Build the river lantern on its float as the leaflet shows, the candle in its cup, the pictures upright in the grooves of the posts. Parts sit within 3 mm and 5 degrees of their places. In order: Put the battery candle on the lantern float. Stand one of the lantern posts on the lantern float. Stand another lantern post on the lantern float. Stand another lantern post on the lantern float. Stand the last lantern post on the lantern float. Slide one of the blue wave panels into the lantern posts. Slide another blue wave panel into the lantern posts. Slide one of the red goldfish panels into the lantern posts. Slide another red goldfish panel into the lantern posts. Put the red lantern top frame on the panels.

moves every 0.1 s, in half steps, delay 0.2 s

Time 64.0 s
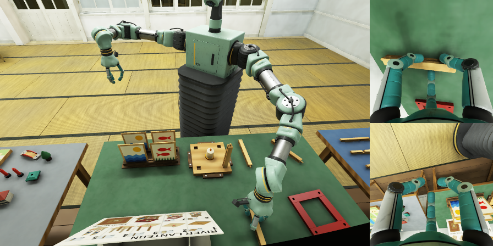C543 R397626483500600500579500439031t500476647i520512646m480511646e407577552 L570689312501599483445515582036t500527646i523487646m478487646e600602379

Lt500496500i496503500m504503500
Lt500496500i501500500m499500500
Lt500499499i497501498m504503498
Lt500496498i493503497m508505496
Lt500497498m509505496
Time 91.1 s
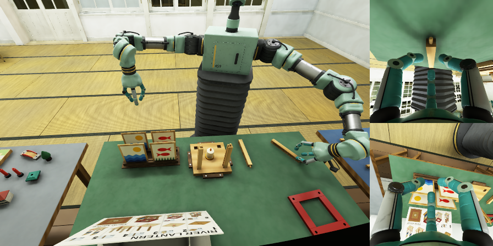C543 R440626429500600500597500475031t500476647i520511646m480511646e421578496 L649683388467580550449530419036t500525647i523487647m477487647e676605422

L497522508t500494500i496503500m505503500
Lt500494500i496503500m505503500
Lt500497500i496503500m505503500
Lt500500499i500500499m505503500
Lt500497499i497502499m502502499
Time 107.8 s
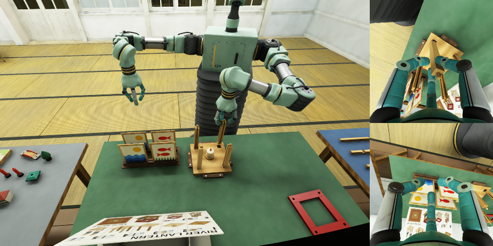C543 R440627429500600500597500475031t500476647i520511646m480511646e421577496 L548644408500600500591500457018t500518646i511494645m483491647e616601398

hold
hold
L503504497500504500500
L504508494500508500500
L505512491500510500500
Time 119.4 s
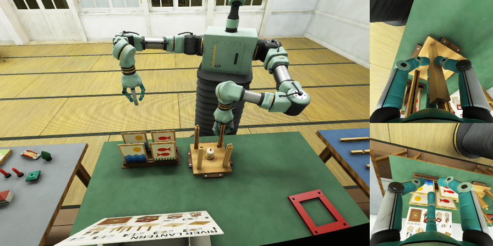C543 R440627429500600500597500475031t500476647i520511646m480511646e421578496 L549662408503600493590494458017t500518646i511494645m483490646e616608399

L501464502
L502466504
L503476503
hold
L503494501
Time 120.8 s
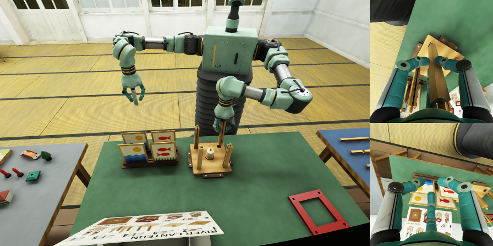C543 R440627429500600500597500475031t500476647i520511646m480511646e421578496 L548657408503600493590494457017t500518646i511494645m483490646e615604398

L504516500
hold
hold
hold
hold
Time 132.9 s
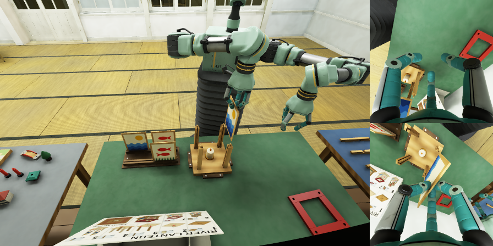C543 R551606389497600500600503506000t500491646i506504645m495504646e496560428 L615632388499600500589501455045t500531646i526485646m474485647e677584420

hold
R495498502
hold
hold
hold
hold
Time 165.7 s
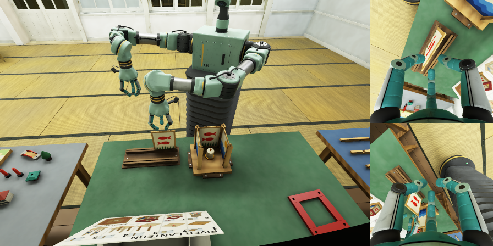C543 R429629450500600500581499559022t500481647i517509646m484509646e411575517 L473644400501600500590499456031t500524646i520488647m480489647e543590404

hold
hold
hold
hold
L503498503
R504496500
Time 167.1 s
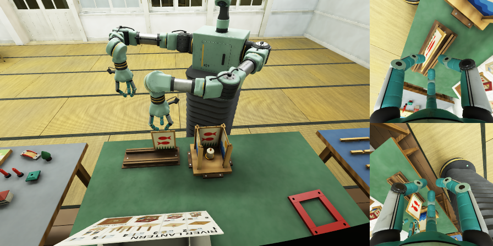C543 R423632452500600500581500559022t500481647i517509646m484509646e410577521 L473645400500600500590500456031t500524646i520488647m480489647e544590404

L506558499t500495500i495503499m505503499
L503538501t500495500i495503499m505503499
L503518503i495503500m505502500
Lt500495500i496502500m504502500
L503498503t500495500i496502500m504502500
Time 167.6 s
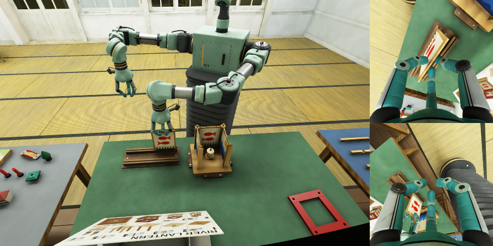C543 R423632452500600500581500559022t500481647i517509646m484509646e410577521 L474654400501600500590500456018t500518646i514492647m485492647e544597404

Lt500495500i495503500m504503500
Lt500495500i499500500m504502500
Lt500501500m505502500
Lt500501500i500500499m505502500
Lt500495497i491506495m506503496
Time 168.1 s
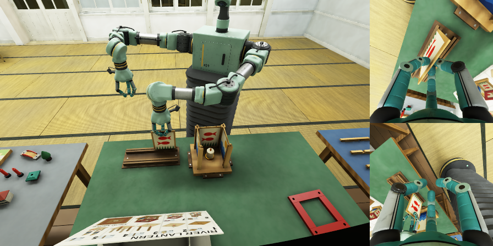C543 R423632452500600500581500559022t500481647i517509646m484509646e410577521 L474656400500600500590500456005t500510647i510494648m491495647e545598404

Lt500486493i481511489m515508489
Lt500479488i473515480m523512480
L503494501t500480488i472515479m524513480
L504474500i473516479
L504448500m523512481
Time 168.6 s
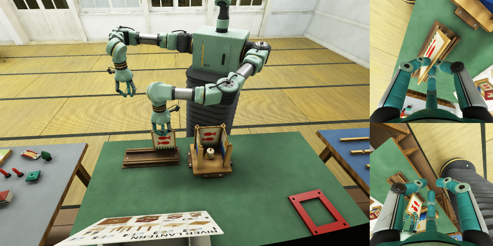C543 R423632452500600500581500559022t500481647i517509646m484509646e410577521 L474656400500600500590500456000t500508646i509495647m494498645e544598404

L504416500
L503394503
L505374502e489422505
L509364500
L523360492
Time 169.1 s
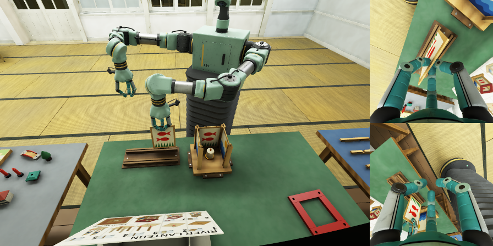C543 R423632452500600500581500559022t500481647i517509646m484509646e410577521 L474645400500600500590500456000t500507645i508495646m495498645e545590403

L541364484503500501500
L566380472
L588396462
L608420453502502499500
L619440447
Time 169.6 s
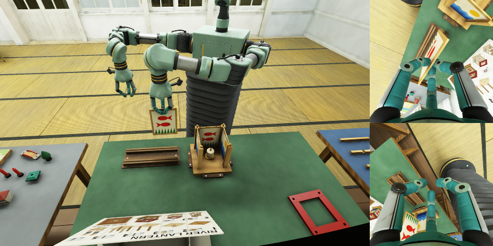C543 R423632452500600500581500559022t500481647i517509646m484509646e410577521 L479618397500600501590500456000t500507645i508495646m495498645e549572402

L626456443
L628462443
L630466442502500499500
L630468442e611486479
L631474441502502499500e606492483
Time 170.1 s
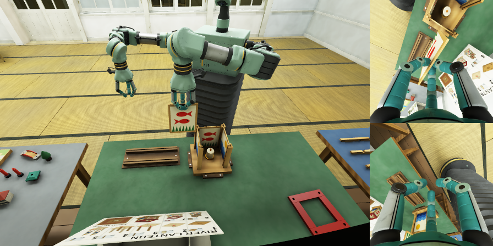C543 R423632452500600500581500559022t500481647i517509646m484509646e410577521 L502605386500600501589501455000t500507645i508495646m495498645e571564393

L628484443
L609502451
L587520463
L554530478502500499500
L528526490
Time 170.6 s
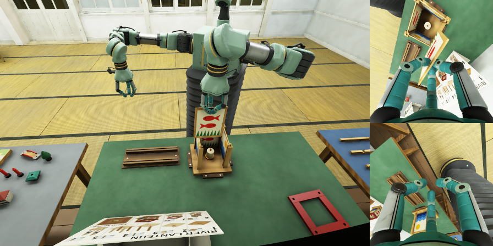C543 R423632452500600500581500559022t500481647i517509646m484509646e410577521 L528601374500600502589501454000t500507645i508495646m494498645e594562389

L510516498
hold
hold
hold
hold
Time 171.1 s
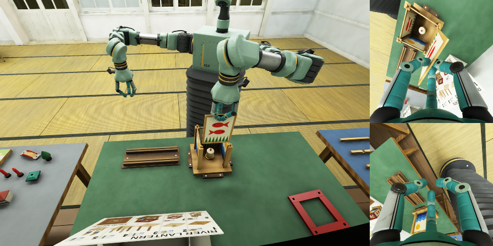C543 R423632452500600500581500559022t500481647i517509646m484509646e410577521 L534606371500600503589501454000t500507645i508495646m494498645e600565388

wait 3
L505506502500502500500
L508514503500504500500
L508520503
L506520504
L503518503
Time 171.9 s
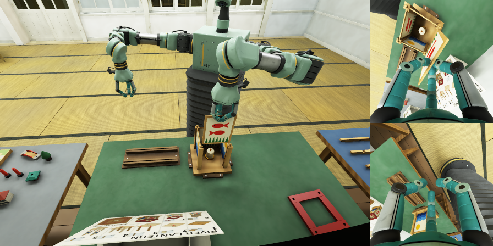C543 R423632452500600500581500559022t500481647i517509646m484509646e410577521 L535607371500600503588501453000t500507645i508495646m494498645e600566388

L503518503
L503516501
L504514500
L504512500
L503512501
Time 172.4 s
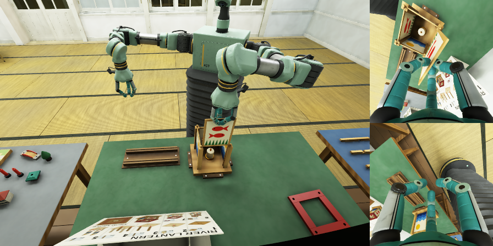C543 R423632452500600500581500559022t500481647i517509646m484509646e410577521 L535611371500600503588501453000t500507645i508495646m494498645e601569387

L503510501
hold
hold
hold
hold
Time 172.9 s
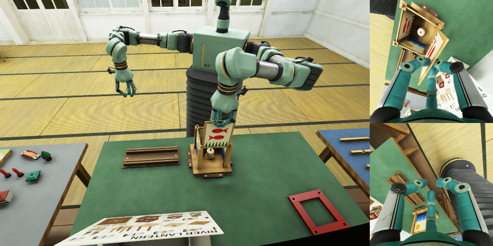C543 R423632452500600500581500559022t500481647i517509646m484509646e410577521 L535614371500600503588501453000t500507645i508495646m494498645e602571387

L503520503
L503544501
L503580501
L502602499
L501620502
L501624502500500500500
L501618502
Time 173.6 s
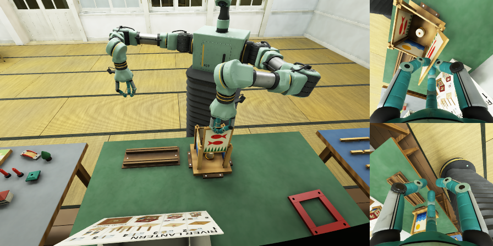C543 R423632452500600500581500559022t500481647i517509646m484509646e410577521 L535625371500600503588501453000t500507645i508495646m494498645e602578386

L503604501499500498500
L503580501
L503554503
hold
L502510504
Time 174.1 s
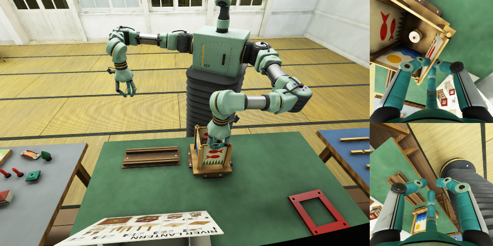C543 R423632452500600500581500559022t500481647i517509646m484509646e410577521 L535648371501600503588500453000t500507645i508495646m494498645e603593386

hold
hold
L503498501
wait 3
L502498499
hold
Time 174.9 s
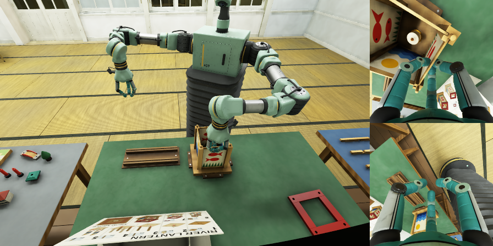C543 R423632452500600500581500559022t500481647i517509646m484509646e410577521 L535652371501600503588500453000t500507645i508495646m494498645e603596386

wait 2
Lt500486492i479512486m518509487
L503500501t500495497i493505496m507503496
Lt500501500i501500500m499500500
L503496501t500502500i502499500m498499500
L503476501t500503500i502499500m497498500
L504446500t500504499i503498499m497498499
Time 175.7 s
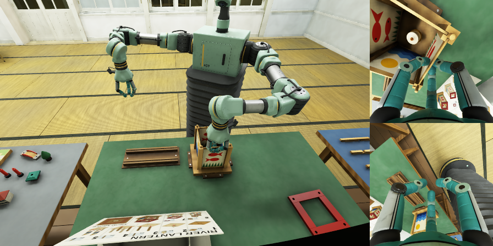C543 R423632452500600500581500559022t500481647i517509646m484509646e410577521 L535652371501600503588500453002t500509646i510494647m493498646e603596386

L516414497500496500500t500512500i510494499m489493500
L536398493500492500500t500520501i516491500m482488501
L573416482500490500500t500523501i519489500m479486501
L605450475500488500500m484490501
L628490467500488500500
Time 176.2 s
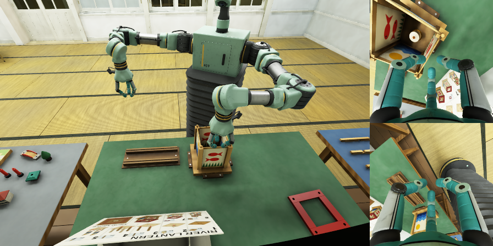C543 R423632452500600500581500559022t500481647i517509646m484509646e410577521 L538639370501600503589500455033t500525646i522487647m480489646e604589386

L636516465500488500500t500503500
L636532465498488501500
L634538466498486501500
L634540466498486501500
L634540466500486500500
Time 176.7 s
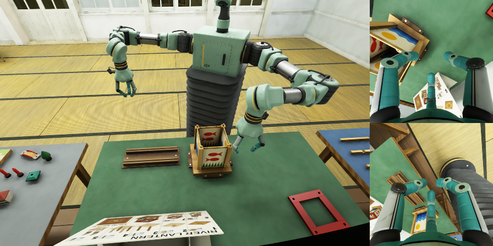C543 R424632452500600500581500559022t500481647i517509646m484509646e410577521 L563639363501600502593500463058t500537646i532481646m468482646e625586389

L634540466499488498500
L634540466499488498500
L633540464497488499500
L633540464498486501500
L631540465498486501500
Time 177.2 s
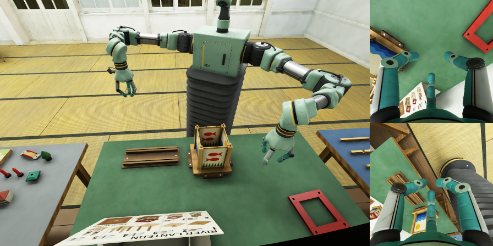C543 R424632452500600500581500559022t500481647i517509646m484509646e410577521 L591647355501600502596500472059t500537646i532481646m468482646e644590398

L632540467497486499500
L632540467497488499500
L632540467497488499500
L631540465498486501500
L631544465498486501500
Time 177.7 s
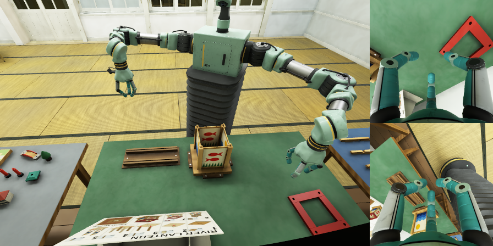C543 R424632452500600500581500559022t500481647i517509646m484509646e410577521 L618656348500600501598500481059t500537646i532481646m468482646e656593406

L626552468498486501500
L617564472497488499500
L595574477499488498500
L570578484499490498500
L540564491499492498500
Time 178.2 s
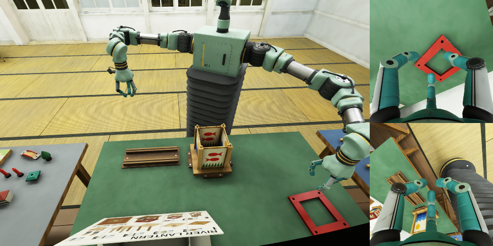C543 R424632452500600500581500559022t500481647i517509646m484509646e410577521 L644668340499600501599501490059t500537646i532481646m468482646e659596409

L519546498
L505524502497498499500
hold
hold
hold
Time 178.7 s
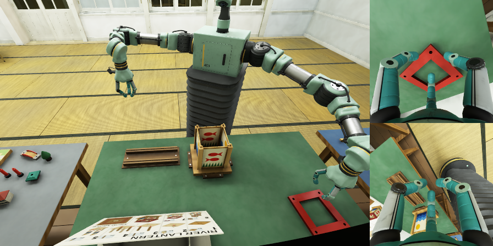C543 R424632452500600500581500559022t500481647i517509646m484509646e410577521 L651679338500600500600500494059t500537646i532481646m468482646e655602407

hold
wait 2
L497494503
hold
L497494503
hold
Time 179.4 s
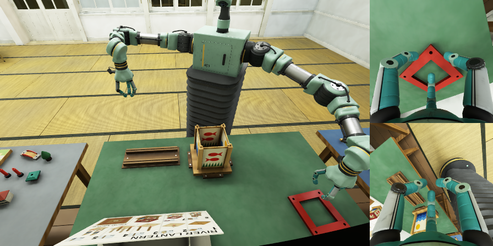C543 R424632452500600500581500559022t500481647i517509646m484509646e410577521 L651679339500600500600500494059t500537646i532481646m468482646e656602407

hold
L500512504t500495500i496503500m504502500
L500528504
L499544507t500495500m504502500
L501548506t500495500i496502500m504502500
L500546504t500495500i496502500m504502500
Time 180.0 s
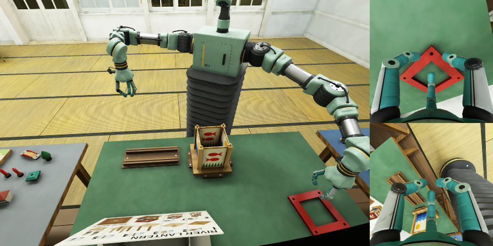C543 R424632452500600500581500559022t500481647i517509646m484509646e410577521 L651682339500600500600500494051t500533646i529483646m471483646e655603407

L500538504t500495500i496502500m504502500
L499522503t500495500i496502500m504502500
Lt500495500i496502500m504502500
Lt500495500i496502500m504502500
Lt500501500i496502500m499500500
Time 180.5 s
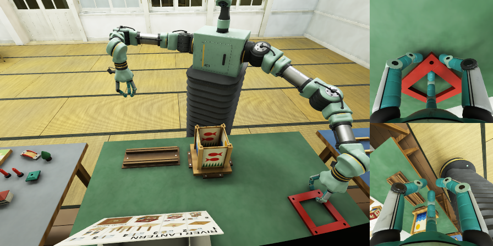C543 R424632452500600500581500559022t500481647i517509646m484509646e410577521 L651691339500600500600500495039t500526647i524486646m476486646e653608406

Lt500496499i496503499m504503499
Lt500488495i486508493m515509493
Lt500480491i478513487m525514487
Lt500478489i475515485m527515484
Lt500479490i476514486m526515485
L499494503
L499472503
L499446503
L499410503500502500500
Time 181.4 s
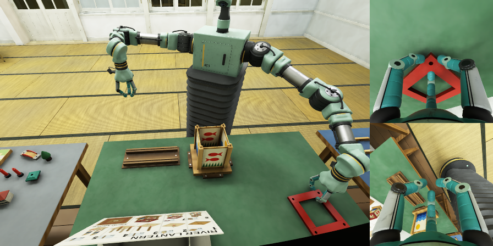C543 R424632452500600500581500559022t500481647i517509646m484509646e410577521 L651691339500600500600500494032t500523646i520488645m478487646e653608406

L500384504
L500366504498504501500
L496360506
L486360513499504503500
L471364519
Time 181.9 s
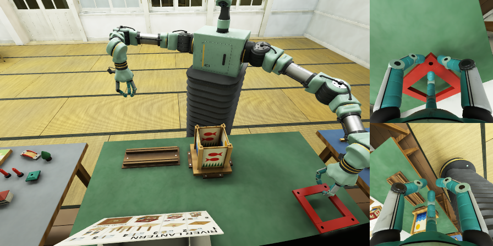C543 R424632452500600500581500559022t500481647i517509646m484509646e410577521 L651674339500600500600500493032t500522646i521488645m478487646e658599408

L449378534501504502500
L427396548500504500500i476513486m525517485
L407422562498504501500
L396444571498504501500
L387462575
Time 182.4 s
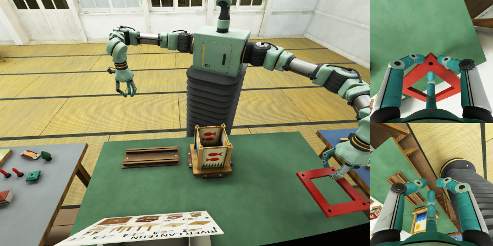C543 R424632452500600500581500559022t500481647i517509646m484509646e410577521 L644648344499600499600501491031t500522646i520488645m478487646e663590412

L383472577501504502500
L381478577501504502500
L381480577501504502500
L381480577499504503500
L383480577499504503500e467496466
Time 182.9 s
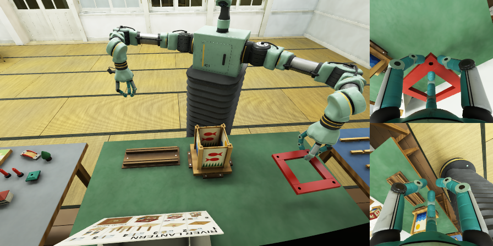C543 R424632452500600500581500559022t500481647i517509646m484509646e410577521 L621639358499600498599500488031t500522646i520488645m478487646e665588414

L383480577499504503500
L383480577501504502500
L382480579501504502500
L381478577501504502500
L383478577499504503500i477513487
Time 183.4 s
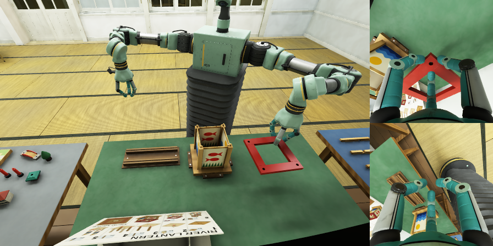C543 R424632452500600500581500559022t500481647i517509646m484509646e410577521 L596636374499600498599501485031t500522646i520488645m478487646e659588408

L385480576499504503500
L386480578499504503500
L384482578499506503500
L385488576
L388500572
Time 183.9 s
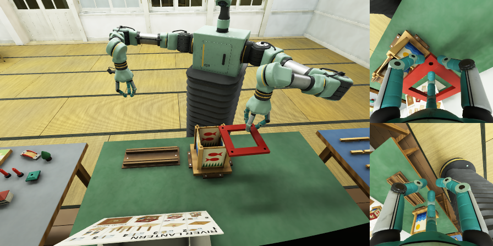C543 R424632452500600500581500559022t500481647i517509646m484509646e410577521 L572632389498600497598502483031t500522646i520488645m478487646e642588396

L407518562500504500500
L430530549
L459532531
L481526517
L496514506
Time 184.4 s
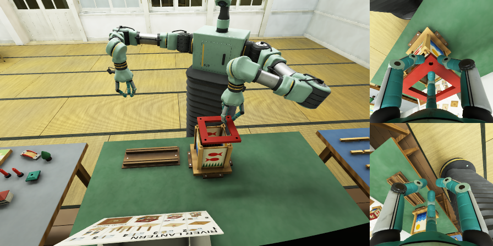C543 R423632452500600500581500559022t500481647i517509646m484509646e410577521 L550633403498600497598501480031t500522646i520488645m478487646e617591387

L503506501499500503500
L503500501
hold
hold
hold
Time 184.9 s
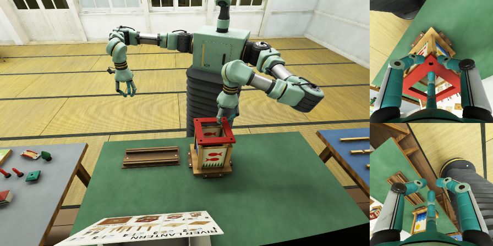C543 R423632452500600500581500559022t500481647i517509646m484509646e410577521 L548637405497600497598502479031t500522646i520488645m478487646e615594387

hold
L506498499
hold
hold
hold
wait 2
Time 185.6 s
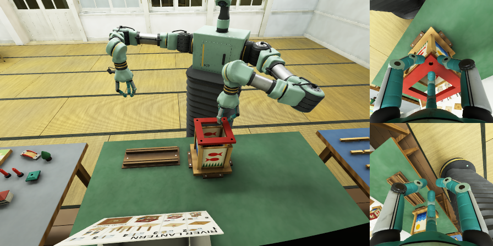C543 R423632452500600500581500559022t500481647i517509646m484509646e410577521 L548637404497600497598502479031t500522646i520488645m478487646e615594387

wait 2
L503508503500502500500
L506518504
L506524504
L505520502498502501500
L503516503
L503512503
L503512501
